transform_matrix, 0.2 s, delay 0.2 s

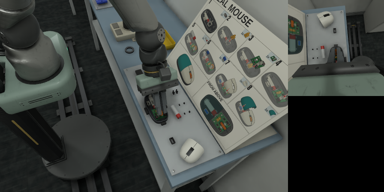R 365 -325 49, -1 -48 -88, -100 2 0, 6. Camera 188 -604 558, 23 55 -80, 92 -38 1
matrix: -0.015 -1.000 -0.009 0.365 -0.878 0.018 -0.478 -0.325 0.478 0.001 -0.878 0.049; gripper: 0.006

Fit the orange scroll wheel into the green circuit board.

matrix: -0.015 -1.000 -0.009 0.365 -0.878 0.018 -0.478 -0.325 0.478 0.001 -0.878 0.042; gripper: 0.000
